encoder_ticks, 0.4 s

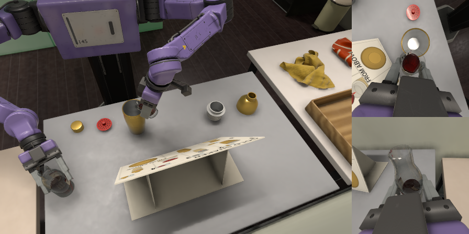R joints 97 53 68 104 -147 -30 82, 667 -154 82, 83 37 -43, 41 -91 1, 56. L joints 118 44 73 95 -27 -100 -41, 504 145 161, -8 -24 -97, -88 48 -5, 48. Torso joints 655. Base. Camera 934 114 738, -54 16 -83, 22 97 4
3156,2646,2826,3233,373,1701,2983,56,3386,2550,2875,3133,1742,910,1586,48,655,0,0,2048

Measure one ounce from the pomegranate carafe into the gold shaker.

3129,2646,2840,3230,340,1697,3004,46,3472,2454,2825,3225,1560,867,1705,38,654,0,0,2048
